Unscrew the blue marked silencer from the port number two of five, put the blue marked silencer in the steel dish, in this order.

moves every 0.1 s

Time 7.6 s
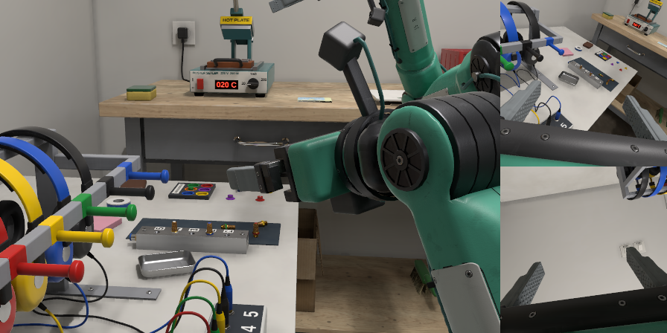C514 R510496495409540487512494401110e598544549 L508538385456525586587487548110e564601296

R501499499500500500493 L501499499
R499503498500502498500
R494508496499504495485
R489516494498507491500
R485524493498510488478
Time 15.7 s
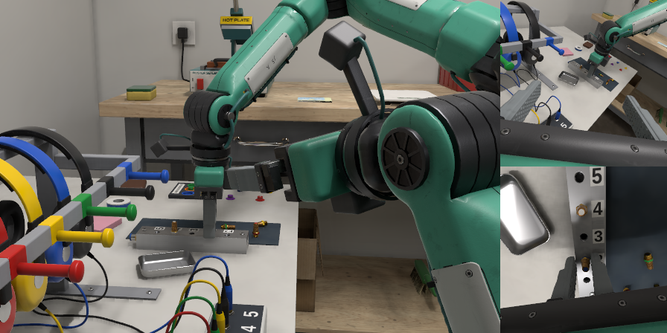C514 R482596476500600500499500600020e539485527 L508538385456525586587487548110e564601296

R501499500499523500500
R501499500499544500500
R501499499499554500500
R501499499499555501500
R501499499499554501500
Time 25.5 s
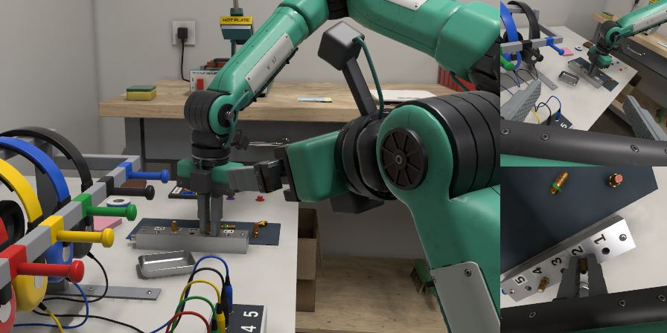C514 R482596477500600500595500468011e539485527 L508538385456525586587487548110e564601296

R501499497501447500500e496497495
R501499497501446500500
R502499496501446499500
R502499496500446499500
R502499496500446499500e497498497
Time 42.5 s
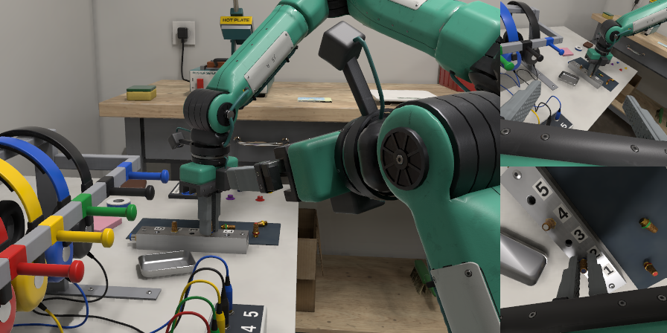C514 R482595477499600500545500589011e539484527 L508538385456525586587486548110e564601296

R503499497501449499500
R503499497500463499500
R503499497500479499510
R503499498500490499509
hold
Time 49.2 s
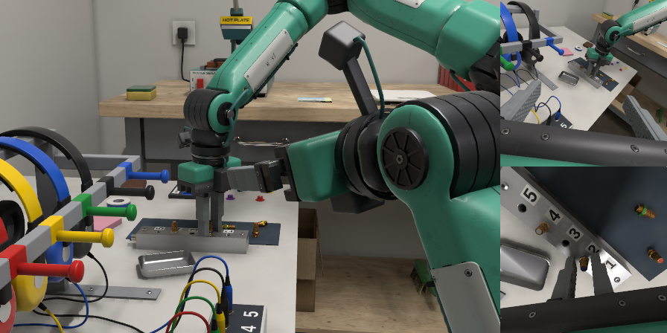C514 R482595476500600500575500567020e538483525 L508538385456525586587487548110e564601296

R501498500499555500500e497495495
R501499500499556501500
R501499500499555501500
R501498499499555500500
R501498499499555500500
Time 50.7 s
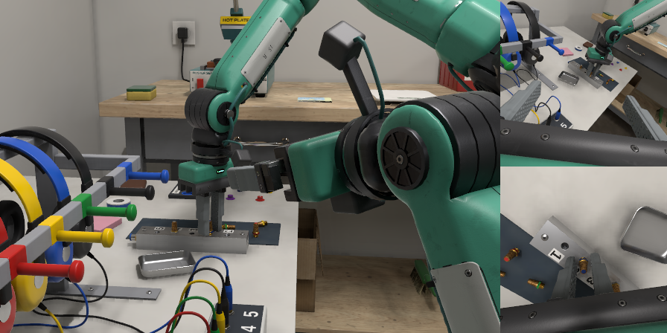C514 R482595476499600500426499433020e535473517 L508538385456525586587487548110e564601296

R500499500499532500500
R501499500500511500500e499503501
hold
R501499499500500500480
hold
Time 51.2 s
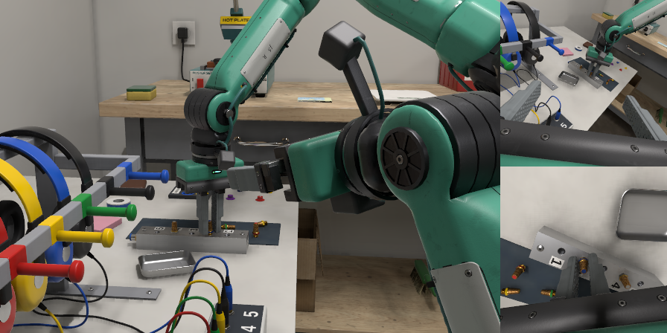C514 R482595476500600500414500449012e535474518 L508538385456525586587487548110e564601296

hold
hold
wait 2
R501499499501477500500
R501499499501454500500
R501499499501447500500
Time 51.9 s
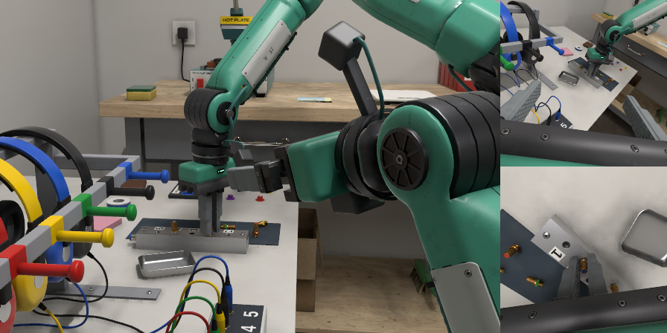C514 R483595476500600500444500417011e536476520 L508538385456525586587487548110e564601296

R500499499501446500500
R500499499501446500500e503514510
R500499498501446500500
R500499498500445500500
R500499498500446500500
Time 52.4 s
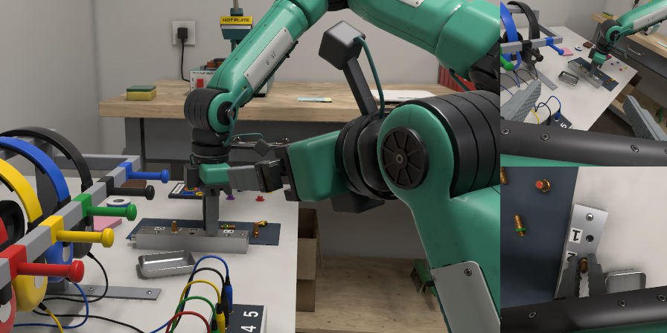C514 R482595477500600500541500409011e538481525 L508538385456525586587487548110e564601296

R500499498501446500500
R501499497501445500500e501511506
R501499497500445500500
R501499497500446500500
R501499497500446500500e496497495
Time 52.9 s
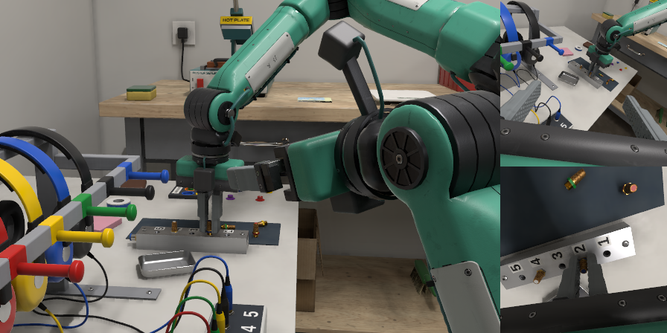C514 R482595477499600500599501487011e540485528 L508538385456525586587487548110e564601296

R501499496501445499500
R502499496501446499500
R502499496500446499500
R502499496500446499500e499501500
R503499497500445499500e498499498
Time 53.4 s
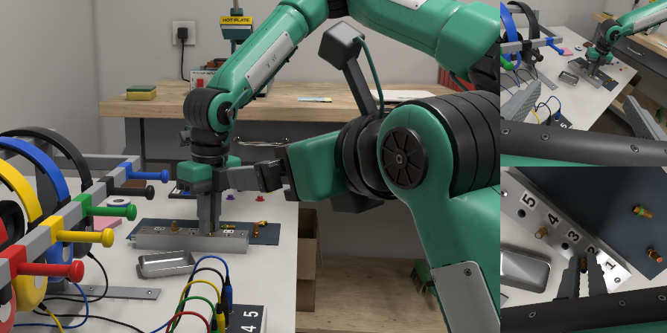C514 R482595477499600500563500578011e539485527 L508538385456525586587487548110e564601296

R503499497500445499500
R503499497501449499500
R503499497501463499500
R503499497500478499510
R503499497500490499509
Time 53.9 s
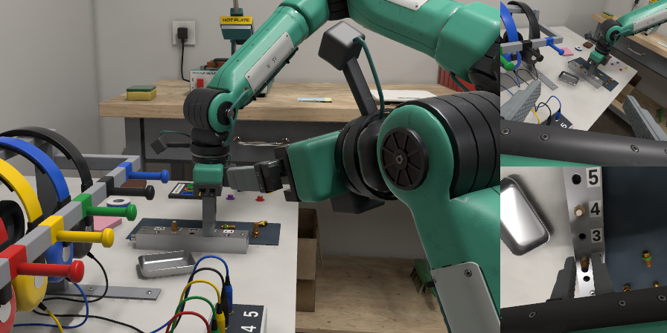C514 R482595476500600500499500600021e540486528 L508538385456525586587487548110e564601296

R502499499
R501499500500500500500
R501499500500504500500
R501499499499523500500
R501499499499544501500
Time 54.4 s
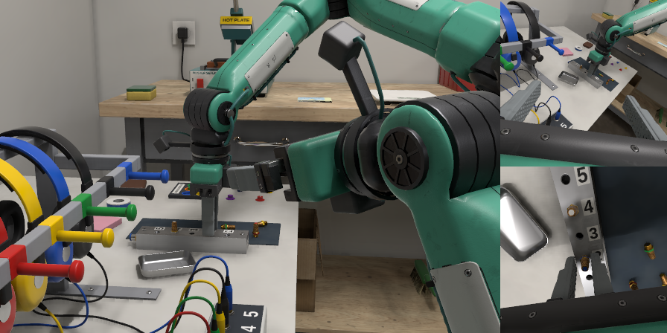C514 R482595476500600499522501598020e539485527 L508538385456525586587487548110e564601296

R501499500499554501500
R501499500499555500500e496494494
R501499500499555500500
R501499499499555500500
R501498499499555500500e496493493
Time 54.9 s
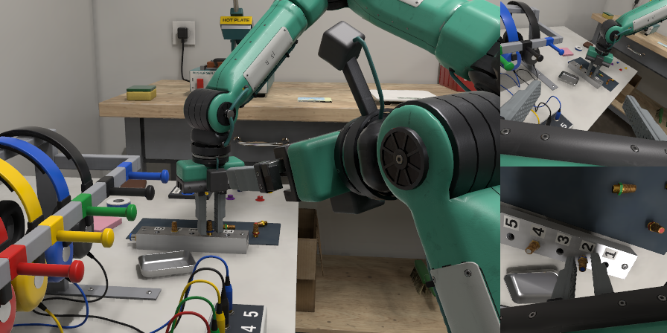C514 R483595476500600500595500530020e538481524 L508538385456525586587487548110e564601296

R501498499499555501500
R501499499499555501500
R501499499499555500500
R500498500499556500500
R500498500499555500500
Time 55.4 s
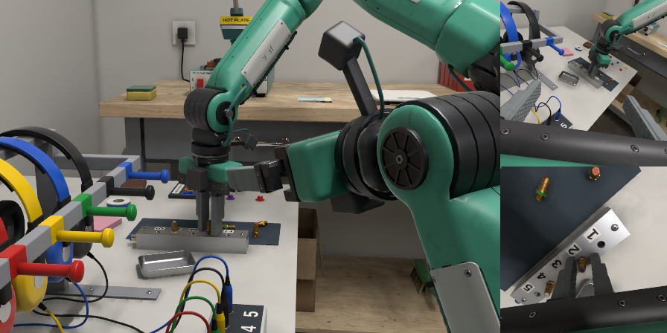C514 R482595476500600499574499432020e536475519 L508538385456525586587487548110e564601296

R501499499499555501500e496496494
R501499499500555501500e498500499
R501499500499555500500
R501499500499556500500e498500498
R501498499499555500500e499501499
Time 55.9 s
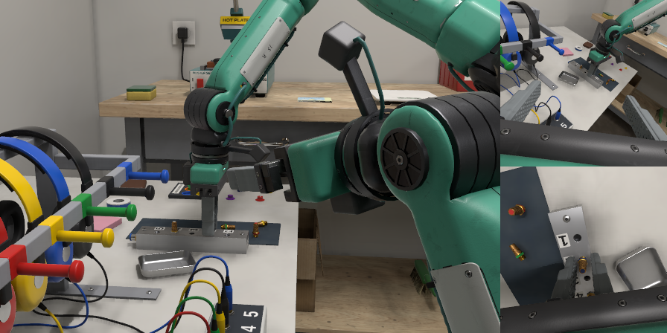C514 R482595476500600500478500402020e535473517 L508538384456525586587486548110e564601296

R501499499499555500500e499503501
R500498499499555501500e498501499
R501499500499552501500e499502501
R501499500500532500500
R501499500500511500500
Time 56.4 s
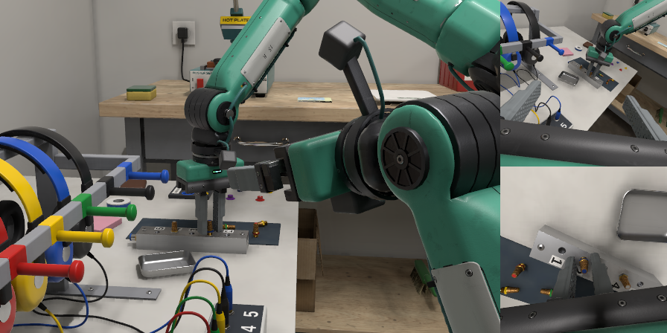C514 R482595476500600500414500448020e535473517 L508538385456525586587487548110e564601296

hold
R501499499500500500480
hold
hold
hold
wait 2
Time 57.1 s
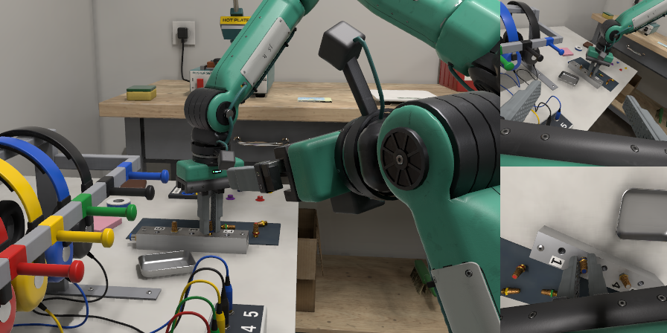C514 R482595476500600500414500449011e535473517 L508538385456525586587487548110e564601296

R501499499501478500500e502509507
R501499499501456500500
R501499499500450500500
R501499499501449500500
R501499499501448500500
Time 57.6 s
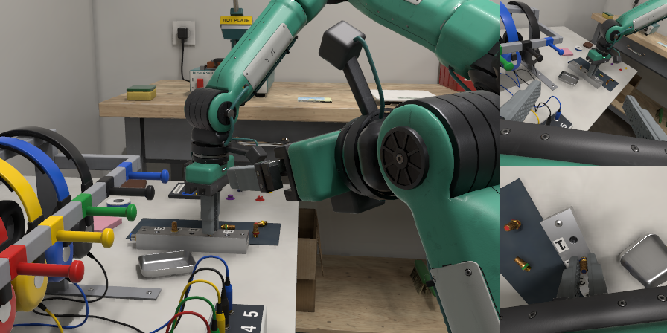C514 R482595477500600500478500402011e537478522 L508538385456525586587487548110e564601296

R501499498501449500500
R501499498501449500500
R501499498501449500500e501512507
R501499498501449499500
R501499498500449499500
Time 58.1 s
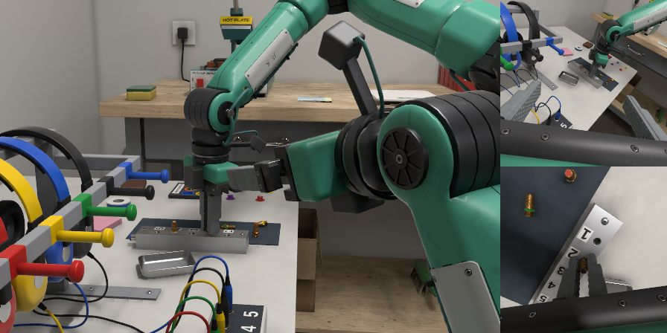C514 R482595477500600500568500427011e539483526 L508538385456525586587487548110e564601296

R501499497500448500500
R501499497500449500500e502509505
R501499497500449500500e499503500
R502499497501449500500e497496496
R502499497501449499500
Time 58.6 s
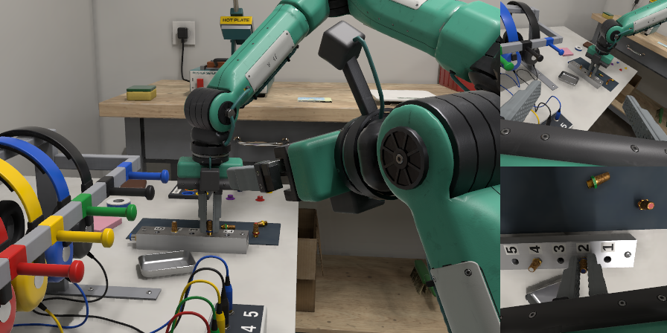C514 R482595477499600501599501515011e539484527 L508538385456525586587487548110e564601296

R502499497501449499500
R502499497500449499500
R503499497500448499500e497499497
R503499497501448499500
R503499497501449499500
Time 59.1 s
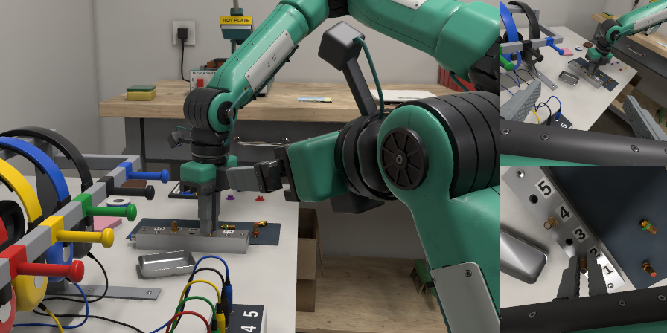C514 R482595477499600500543500590011e539484527 L508538385456525586587486548110e564601296

R503499497500449499500
R503499497500451499500
R503498498501465499500
R503497498501480499500
R503497498500491500500
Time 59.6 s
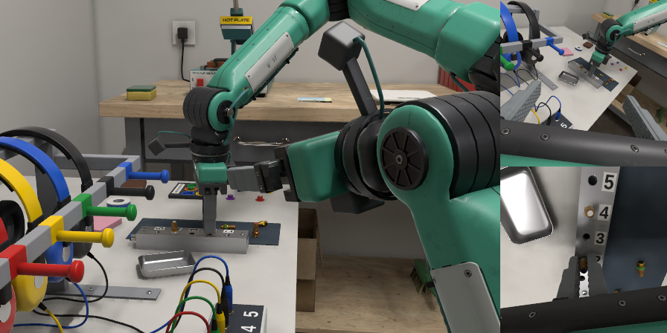C514 R482594477499600500480500598011e540486528 L508538385456525586587487548110e564601296

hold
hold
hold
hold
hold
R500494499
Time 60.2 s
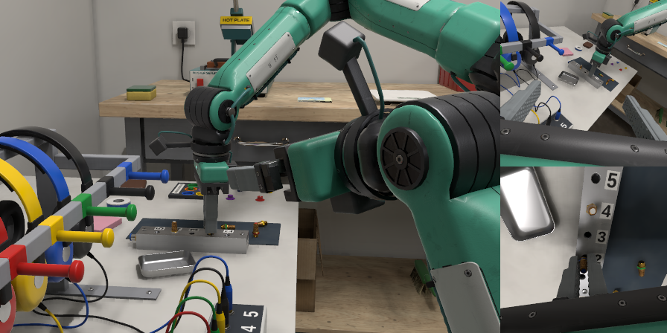C514 R482594476500600500479500598011e540486529 L508538385456525586587487548110e564601296

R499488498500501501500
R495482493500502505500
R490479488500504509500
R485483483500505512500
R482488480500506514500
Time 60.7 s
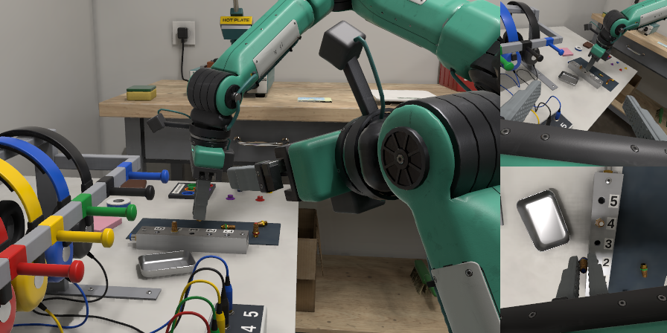C514 R477586471485599500486498599012e542482527 L508538385456525586587487548110e564601296

R481495479500507515500
R480499480499507516500e486499488
R481505479498506516500e484505489
R482509480498506515500e482510489
R484514482498505514500
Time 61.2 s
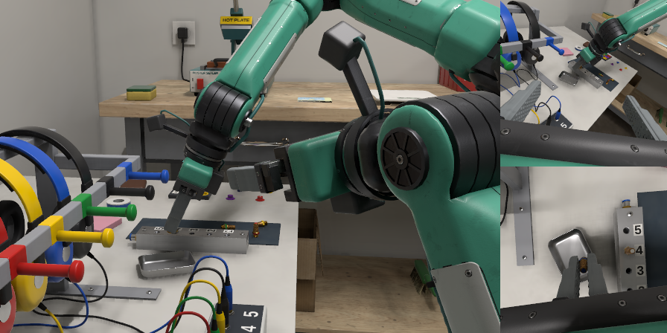C514 R466589460458591502499498600011e534482521 L508538385456525586587487548110e564601296

R487519485498504511500
R492519490499502507500
R497516496500501504500
R500508499
hold
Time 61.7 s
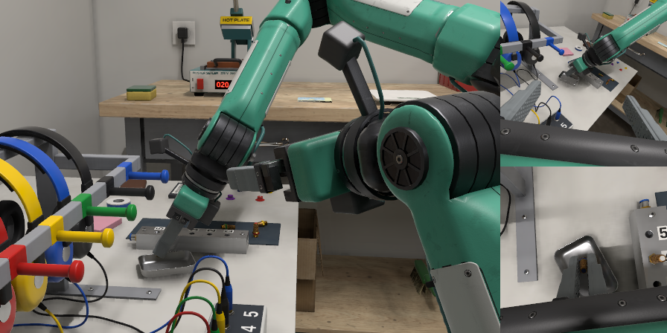C514 R463597456450587502503500600011e527489518 L508538385456525586587487548110e564601296

hold
hold
R500501500
R500503500
R501504499
R501503499
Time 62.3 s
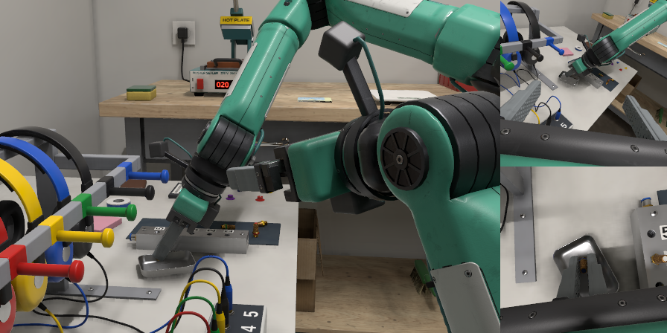C514 R463598456450587502503500600011e527490518 L508538385456525586587487548110e564601296

R501503499
R501503500
R501503500
R501502500e496499495
R501502499e496497495
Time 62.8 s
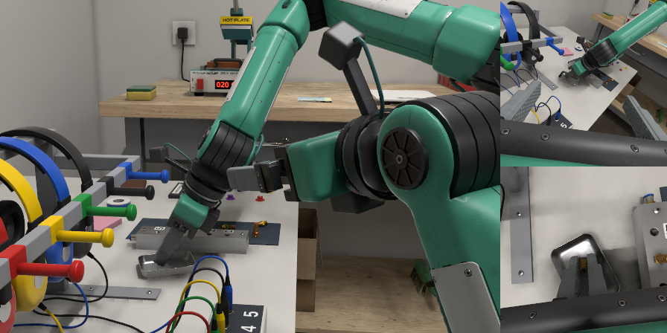C514 R463600456450587502503500600011e526491517 L508538385456525586587487548110e564601296

R501501499e497499496
R501502500e498500498
R501502500e497499496
R501499500e499501499
hold
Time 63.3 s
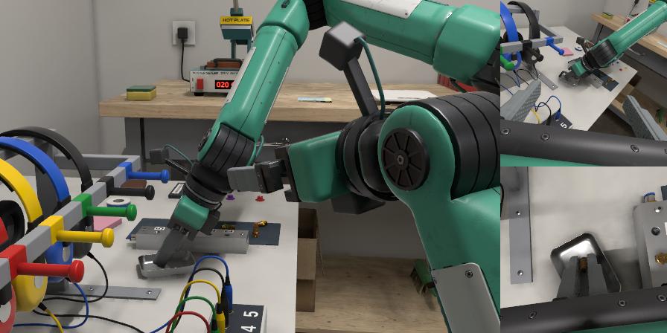C514 R463601456450587502503500600011e525491516 L508538384456525586587486548110e564602296

hold
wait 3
R501499499500500500511
hold
hold
hold
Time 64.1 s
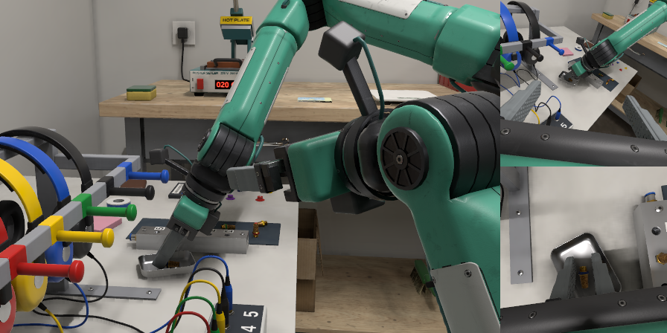C514 R463601456450587502503500600022e525491516 L508538385456525586587487548110e564602296

R501497500
R504490500
R508480499500500500508
R513469499
R516461499500500500522
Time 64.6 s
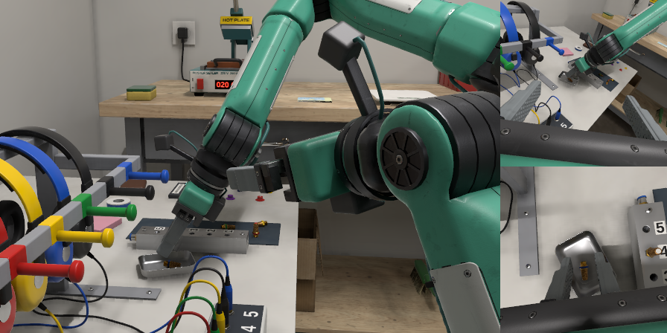C514 R466593456450587501503500600030e529485518 L508538385456525586587486548110e564602296

R517457498
R517458498e523479510
R514466499
R510476499
R505487499
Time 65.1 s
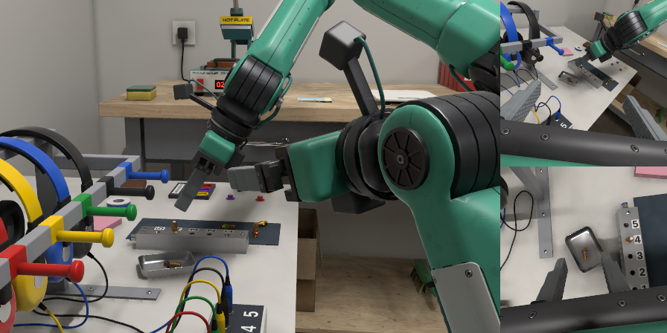C514 R474574456450587501502500600045e541475523 L508538385456525586587487548110e564602296

R502495499
hold
hold
hold
hold
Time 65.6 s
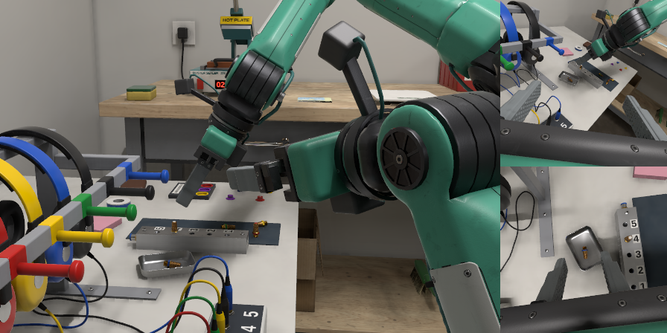C514 R474573456450587502502499600045e541475523 L508538385456525586587487548110e564602297

hold
hold
hold
hold
hold
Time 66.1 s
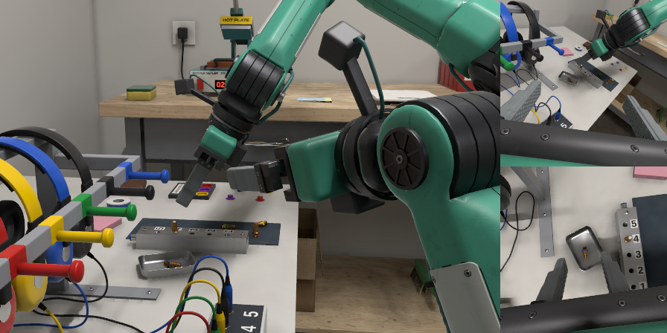C514 R474573456450587502502499600045e541475523 L508538385456525586587487548110e564602297

done
